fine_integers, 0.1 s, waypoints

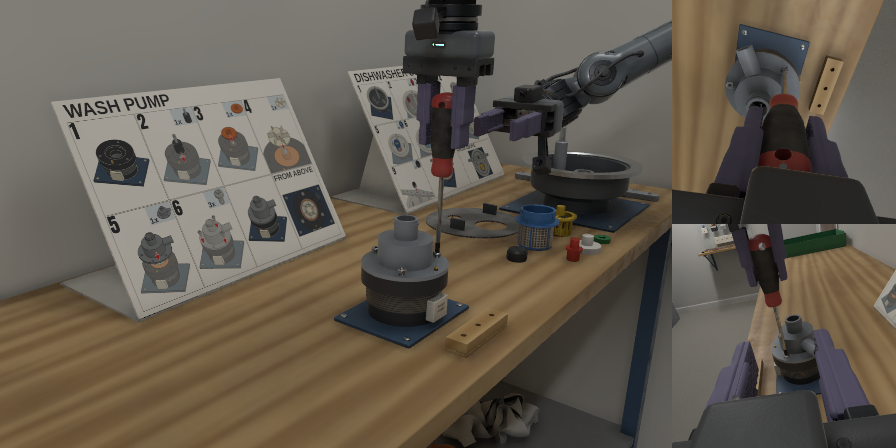R 416 -186 217, 0 100 -6, 100 0 0, 46. L 397 -1 233, 0 0 -100, -100 -5 0, 33. Base. Camera -4 689 374, 61 -73 -31, -77 -64 0
41554,-18569,21681,-12539,-12473,-11833,4584,39736,-108,23254,-22715,21660,24,3278,0,0,0

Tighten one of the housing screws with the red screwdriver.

41547,-18574,21674,-12520,-12631,-11827,4584,39733,-65,22893,-19245,24843,40,0,49,-21,6
